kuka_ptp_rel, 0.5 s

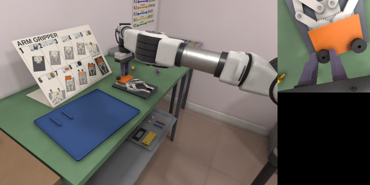R joints -12 94 98 60 82 85 139, 870 -196 54, 0 0 -100, 10 99 0, 22. Torso joints 627. Base. Camera 362 499 467, 43 -73 -53, -85 -53 4

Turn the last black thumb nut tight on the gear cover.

PTP_REL {A1 0.02, A2 0.00, A3 0.00, A4 -0.05, A5 -0.01, A6 0.01, A7 -0.13}
GRIP(32.2)
